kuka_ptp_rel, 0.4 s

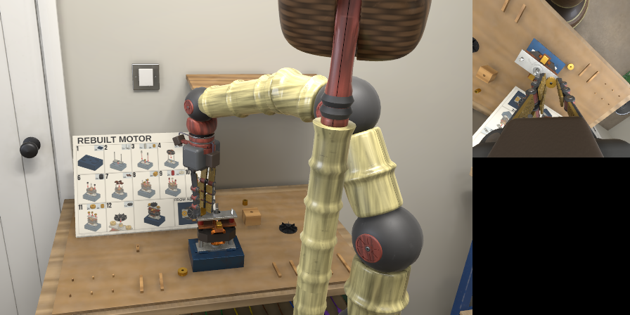R joints -16 0 20 89 -1 71 168, 533 142 182, 0 -1 -100, -48 88 -1, 23. Torso joints 23. Base. Camera -439 520 766, 83 -40 -39, -42 -91 5

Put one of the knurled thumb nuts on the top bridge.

PTP_REL {A1 -0.08, A2 -0.10, A3 0.04, A4 0.13, A5 -0.22, A6 -0.01, A7 0.51}
GRIP(37.7)
